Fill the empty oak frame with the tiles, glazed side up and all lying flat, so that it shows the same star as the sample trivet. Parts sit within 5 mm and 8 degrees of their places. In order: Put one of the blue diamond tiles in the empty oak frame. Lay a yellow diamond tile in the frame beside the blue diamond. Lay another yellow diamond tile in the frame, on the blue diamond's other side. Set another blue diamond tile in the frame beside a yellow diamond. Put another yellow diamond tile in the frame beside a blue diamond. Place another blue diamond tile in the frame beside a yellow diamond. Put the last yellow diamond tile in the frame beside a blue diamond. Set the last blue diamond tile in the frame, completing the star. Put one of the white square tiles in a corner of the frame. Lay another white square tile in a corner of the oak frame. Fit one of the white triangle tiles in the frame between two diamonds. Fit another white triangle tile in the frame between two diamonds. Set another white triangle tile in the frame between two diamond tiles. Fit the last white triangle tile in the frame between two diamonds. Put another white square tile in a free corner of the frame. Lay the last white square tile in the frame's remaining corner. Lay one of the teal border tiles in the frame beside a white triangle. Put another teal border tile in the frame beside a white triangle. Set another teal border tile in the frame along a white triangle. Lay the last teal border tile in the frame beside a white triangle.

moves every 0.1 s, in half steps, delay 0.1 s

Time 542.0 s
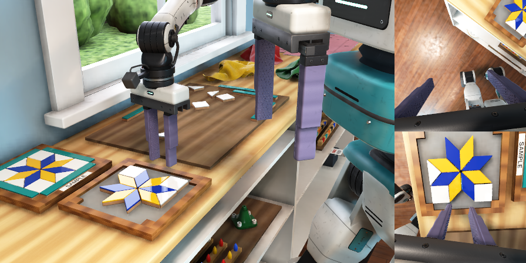C523 R479612468500600500426500567040e503526535 L528563386500600500477500597128e563511321

R493500610500522500500e548494580
R493500610500524498500
R496500608502524499500
R494502606502522500500
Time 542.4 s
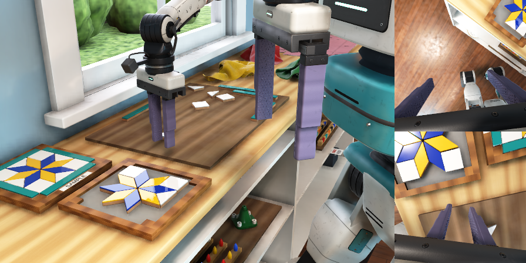C523 R478611493500600500439500579040e514525553 L528563386500600500477500597128e563511321

R494504599500520500500
R495508587500518498500
R497514563502514499500
R497518538502508500500
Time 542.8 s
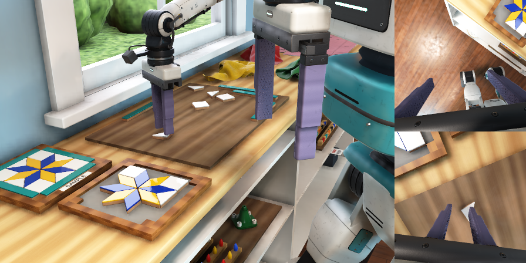C523 R477613513500600500451501587040e526525565 L528563386500600500477500597128e563511321

R498512518
R500504506500502500500
hold
hold
